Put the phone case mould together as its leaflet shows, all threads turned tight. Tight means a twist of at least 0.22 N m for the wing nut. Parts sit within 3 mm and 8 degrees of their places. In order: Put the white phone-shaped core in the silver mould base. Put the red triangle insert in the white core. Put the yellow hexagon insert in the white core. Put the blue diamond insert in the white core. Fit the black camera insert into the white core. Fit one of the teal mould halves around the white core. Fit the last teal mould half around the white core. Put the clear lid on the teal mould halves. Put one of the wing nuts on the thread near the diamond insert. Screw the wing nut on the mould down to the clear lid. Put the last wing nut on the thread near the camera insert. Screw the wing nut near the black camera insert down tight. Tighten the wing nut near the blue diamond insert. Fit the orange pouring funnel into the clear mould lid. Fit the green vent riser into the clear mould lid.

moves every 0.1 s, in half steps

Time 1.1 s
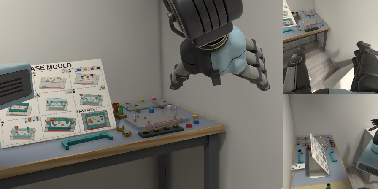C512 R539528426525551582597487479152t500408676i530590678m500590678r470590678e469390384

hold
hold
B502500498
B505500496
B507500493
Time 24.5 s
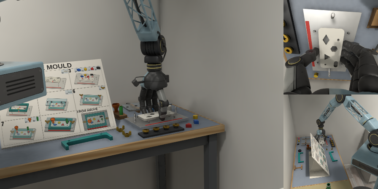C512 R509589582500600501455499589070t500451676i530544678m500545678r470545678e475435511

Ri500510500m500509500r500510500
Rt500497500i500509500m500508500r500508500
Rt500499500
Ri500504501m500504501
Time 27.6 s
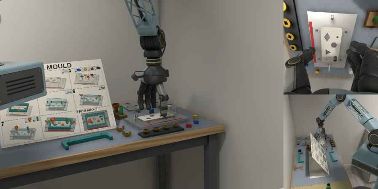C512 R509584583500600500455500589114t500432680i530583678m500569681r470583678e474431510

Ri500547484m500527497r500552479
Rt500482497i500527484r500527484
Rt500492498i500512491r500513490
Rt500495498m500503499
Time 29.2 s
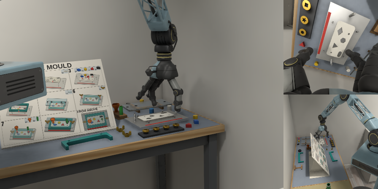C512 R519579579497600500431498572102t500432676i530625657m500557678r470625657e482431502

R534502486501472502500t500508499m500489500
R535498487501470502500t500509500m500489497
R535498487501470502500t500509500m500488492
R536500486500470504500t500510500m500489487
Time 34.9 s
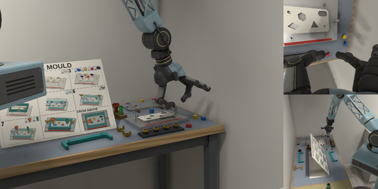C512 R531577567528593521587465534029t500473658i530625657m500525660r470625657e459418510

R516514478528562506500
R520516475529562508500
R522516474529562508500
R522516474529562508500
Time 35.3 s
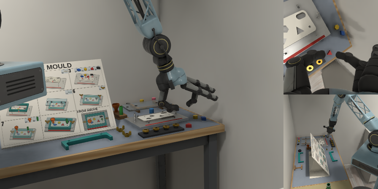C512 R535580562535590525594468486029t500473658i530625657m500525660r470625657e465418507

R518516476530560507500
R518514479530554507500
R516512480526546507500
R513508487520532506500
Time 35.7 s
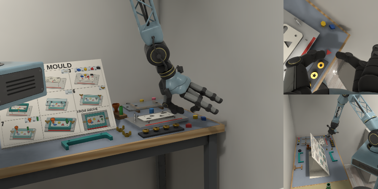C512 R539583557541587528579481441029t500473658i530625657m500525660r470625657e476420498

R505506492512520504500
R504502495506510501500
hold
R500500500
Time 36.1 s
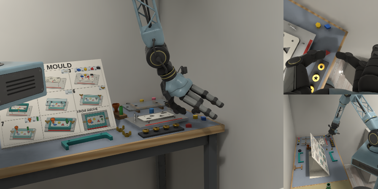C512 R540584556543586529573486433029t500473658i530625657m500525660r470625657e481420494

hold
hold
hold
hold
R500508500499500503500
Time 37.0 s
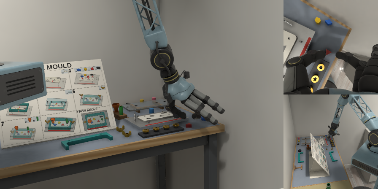C512 R540590556536590525574489434029t500473658i530625657m500525660r470625657e477424502

R499536503494500509500
R502524499496500505500
R501516497
hold
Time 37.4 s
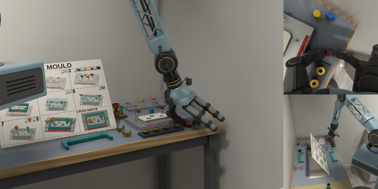C512 R540595556531592522575490435029t500472658i530625657m500525660r470625657e474429508

hold
hold
hold
hold
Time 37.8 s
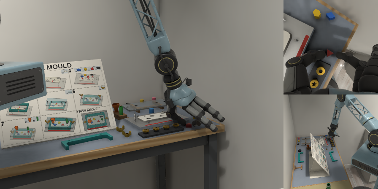C512 R540596556532592522575490435029t500472658i530625657m500525660r470625657e474430508

R500500500
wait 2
Rt500505500m500497500
Rt500506500m500495500
Rm500495500
Rt500504500m500495500
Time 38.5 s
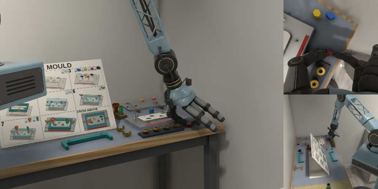C512 R540596556532592522575490435021t500477658i530625657m500521660r470625657e474430508

Rm500495500
Rt500503500m500495500
Rt500503500m500495500
Rt500499500m500499500
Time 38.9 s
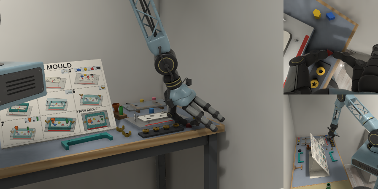C512 R540596556532592522575490435013t500479658i530625657m500516660r470625657e474430508

Rt500501498i500497502m500497498r500497502
Ri500493506r500493506
Rt500503499i500493506m500496498r500493506
Ri500493505r500493505
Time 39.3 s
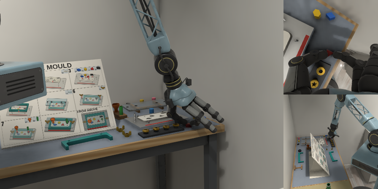C512 R540596556532592522575490435013t500479658i530619661m500516660r470619661e474430508

R500498500i500492506r500492506
R500496500t500502499i500492505r500492505
R500490500i500494504r500494504
R500482500
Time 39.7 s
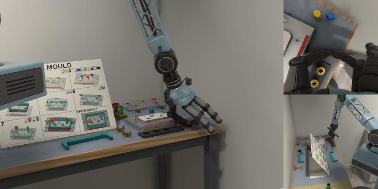C512 R540595556532592522575490435013t500480658i530610668m500516660r470610668e474429508

R494474506500496500500
R485472514499488503500
R473472529498478504500
R462472544499468506500
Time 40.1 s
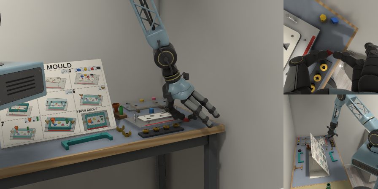C512 R538590558530593523578490439013t500480658i530609668m500516660r470609668e471425507

R447474558499458506500
R440478562502452506500
R438484566502450506500
R441488564503452505500
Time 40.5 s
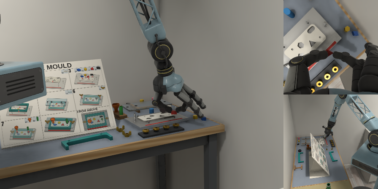C512 R526585571517594531595493468013t500480658i530609669m500516660r470609669e472422505

R446496556505458504500
R459504543507468503500
R474508526504478502500
R487510513
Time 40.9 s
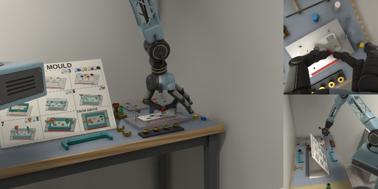C512 R517585580508593536600495492013t500480658i530609669m500516660r470609669e476424502

R494508506501496502500
hold
hold
hold
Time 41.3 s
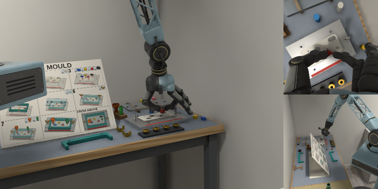C512 R516586581506593537600496493013t500480658i530609669m500516660r470609669e477425502

hold
hold
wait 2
R500504500500502500500
R500508500500506500500
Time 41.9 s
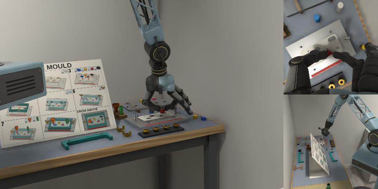C512 R516586581507593537600496493013t500480658i530609669m500516660r470609669e477425502

R498514501500508500500
R497516502500506500500
R498518501500504500500
R501514502
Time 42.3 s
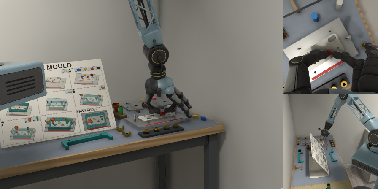C512 R516589582508593536599496489013t500480658i530609669m500516660r470609669e477427504

R500510500
hold
R500502500
hold
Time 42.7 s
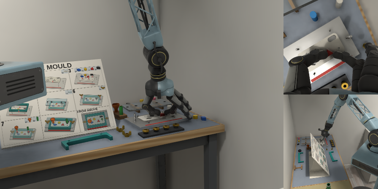C512 R516591582508593536599496488013t500480658i530609669m500516660r470609669e478428504

hold
hold
hold
R500502500
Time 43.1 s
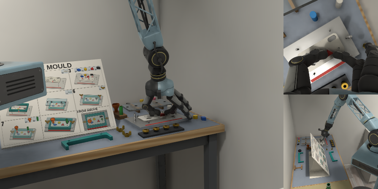C512 R516591582508593536599496488013t500480658i530609669m500516660r470609669e478428504

R500504500
hold
R500502500
hold
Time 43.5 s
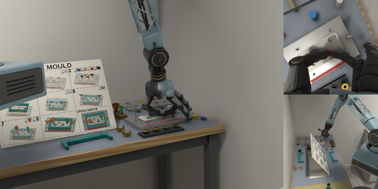C512 R516591582508593536599496488013t500480658i530609669m500516660r470609669e478429504

Rt500501500i500499501r500499501
Ri500499500m500499499r500499500
Rt500499500i500500499m500501500r500500499
Ri500501499r500501499
Rt500498500m500501500
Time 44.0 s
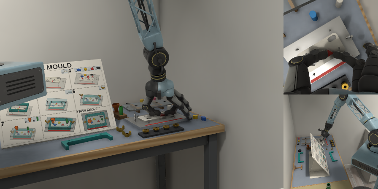C512 R516591582508593536599496488014t500479657i530609668m500517660r470609668e478429504

Rm500502500
Rt500495501m500504500
Rt500495501
Rt500495501
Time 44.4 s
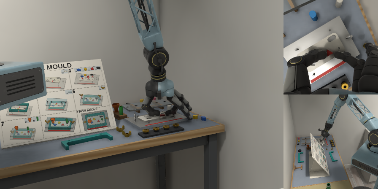C512 R516591582508593536599496488020t500476657i530609668m500520660r470609668e478429504

Rt500495501
hold
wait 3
R500498500
R500492500t500499502
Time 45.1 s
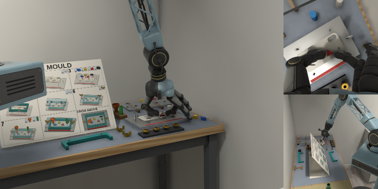C512 R516591582508593536599496488024t500473658i530609668m500521660r470609668e478429504

R503480501500504500500
R507472500499508498500t500499500i500505497m500503500r500505497
R518466503496520498500t500500499i500509494m500504499r500509494
R529466505494532499500t500501499i500510493m500503500r500510493
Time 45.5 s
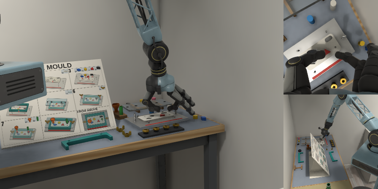C512 R519586582512593534598495479028t500472658i530615664m500523660r470615664e473425506

R539468508492542498500i500509493r500509493e405494563
R544474505492548495500i500507495r500507495e407510567
R548484505494552494500i500505496r500505496e406524572
R551490505495556492500e403542579
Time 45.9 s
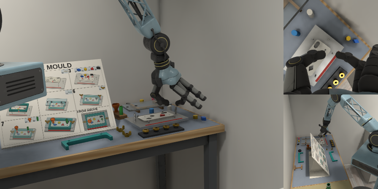C512 R528581582523594525585493448028t500473658i530624658m500524660r470624658e456426518

R555496508495558489500e398562585
R555500508499560487500i500503497r500503497e396580586
R558502508502562484500e400596581
R559504507503562482500e410610574
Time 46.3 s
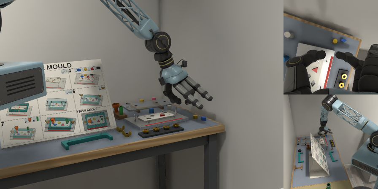C512 R539581583537592511556487418027t500473658i530622659m500524660r470622659e438440533

R556510507504558481500e421620565
R550514508506552480500e436618553
R539514506505542482500e453602537
R528510503506528487500e470574524
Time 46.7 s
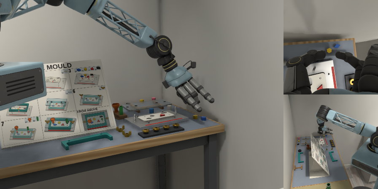C512 R549584585549587500524486404027t500473658i530622659m500524660r470622659e426461544

R516506502503516491500e483544514
R507504500e490522506
hold
hold
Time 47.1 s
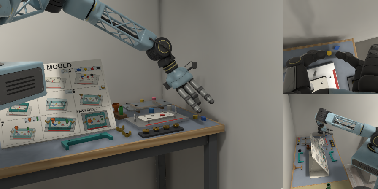C512 R550584585552586498519487403027t500473658i530622659m500524660r470622659e423467545

hold
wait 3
R499508498
R499516498
R501532497
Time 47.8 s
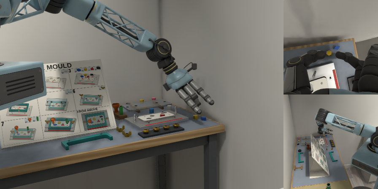C512 R550586585552586498519487403027t500473658i530622659m500524660r470622659e423468546

R501542497
R499544498
R498538501
R499526498
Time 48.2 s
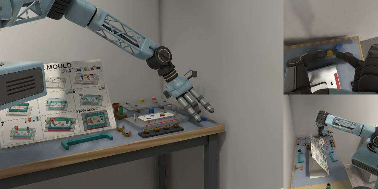C512 R550593584552586498519486403027t500473658i530622659m500524660r470622659e425474546

R499516498
R500506500
hold
hold
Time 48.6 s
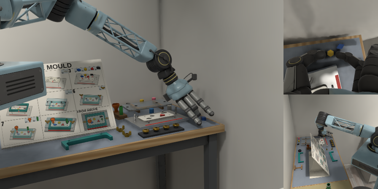C512 R550596584552586498519487403027t500473658i530622659m500524660r470622659e425475546

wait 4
Rt500503500i500502498m500496500r500502498
Rt500505500m500495500
Rm500495499
Rt500504500i500503497m500495499r500503497
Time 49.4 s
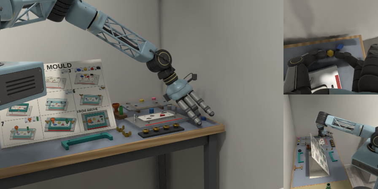C512 R550596584552586498519487403021t500476658i530621660m500521660r470621660e425475546

Rt500503500m500495500
Rt500503500m500495500
Rt500503500m500495500
Rt500500499m500499499
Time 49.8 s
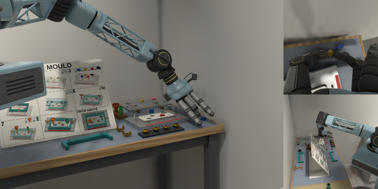C512 R550596584552586499519487403013t500479658i530621661m500515661r470621661e425475546

Ri500501499m500498498r500501499
Rt500500499i500499501r500499501
Rt500503499i500498502m500497499r500498502
Ri500498501r500498501
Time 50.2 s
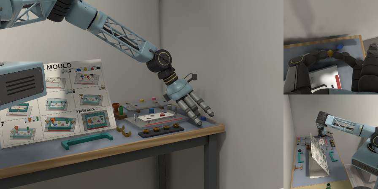C512 R550596584552586498519487403012t500479658i530618663m500515659r470618663e425475546

R500498500i500498502r500498502
R499496498i500498502r500498502
R499488498i500495503m500496499r500495503
R499480498i500498501m500497499r500498501
